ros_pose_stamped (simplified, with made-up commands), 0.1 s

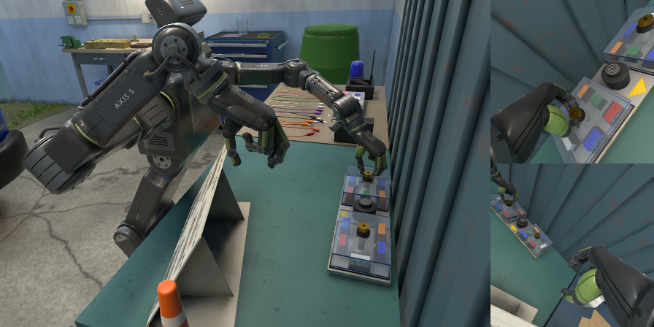R 404 -419 382, 0 0 -100, 97 26 0, 46, tips 15 16 124, 24 77 126, 6 77 125, -10 40 66, -21 39 59. L 620 94 93, 0 0 -100, -92 39 0, 18, tips 15 -31 124, 24 -64 126, 6 -64 125, -10 -40 58, -21 -40 53. Base. Camera 569 -922 660, -30 83 -48, 95 31 -5
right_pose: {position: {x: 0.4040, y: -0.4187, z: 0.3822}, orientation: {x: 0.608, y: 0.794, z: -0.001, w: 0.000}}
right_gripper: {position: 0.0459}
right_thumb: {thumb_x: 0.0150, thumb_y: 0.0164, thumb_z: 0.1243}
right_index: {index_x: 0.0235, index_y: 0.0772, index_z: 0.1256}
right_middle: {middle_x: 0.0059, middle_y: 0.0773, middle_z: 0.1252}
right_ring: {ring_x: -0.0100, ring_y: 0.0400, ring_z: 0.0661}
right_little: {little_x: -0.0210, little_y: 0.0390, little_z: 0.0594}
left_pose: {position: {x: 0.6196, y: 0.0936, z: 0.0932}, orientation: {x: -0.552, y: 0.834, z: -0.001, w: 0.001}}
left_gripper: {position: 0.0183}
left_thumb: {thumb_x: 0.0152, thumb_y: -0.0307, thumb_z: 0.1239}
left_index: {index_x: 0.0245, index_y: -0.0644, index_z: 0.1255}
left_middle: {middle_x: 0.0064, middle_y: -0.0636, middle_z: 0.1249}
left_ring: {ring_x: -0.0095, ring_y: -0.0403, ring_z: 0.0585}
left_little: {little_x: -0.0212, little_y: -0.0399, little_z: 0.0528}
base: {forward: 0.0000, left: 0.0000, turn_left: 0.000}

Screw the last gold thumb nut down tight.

right_pose: {position: {x: 0.4034, y: -0.4188, z: 0.3830}, orientation: {x: 0.608, y: 0.794, z: 0.000, w: 0.001}}
right_thumb: {thumb_x: 0.0151, thumb_y: 0.0156, thumb_z: 0.1243}
right_index: {index_x: 0.0236, index_y: 0.0773, index_z: 0.1256}
right_ring: {ring_x: -0.0101, ring_y: 0.0403, ring_z: 0.0658}
right_little: {little_x: -0.0207, little_y: 0.0390, little_z: 0.0596}
left_pose: {position: {x: 0.6200, y: 0.0923, z: 0.0950}, orientation: {x: -0.419, y: 0.908, z: -0.003, w: -0.001}}
left_gripper: {position: 0.0035}
left_thumb: {thumb_x: 0.0159, thumb_y: -0.0507, thumb_z: 0.1169}
left_index: {index_x: 0.0215, index_y: -0.0516, index_z: 0.1216}
left_middle: {middle_x: 0.0059, middle_y: -0.0534, middle_z: 0.1202}
left_ring: {ring_x: -0.0095, ring_y: -0.0408, ring_z: 0.0573}
left_little: {little_x: -0.0210, little_y: -0.0403, little_z: 0.0522}
base: {forward: -0.0001, left: 0.0001, turn_left: 0.000}
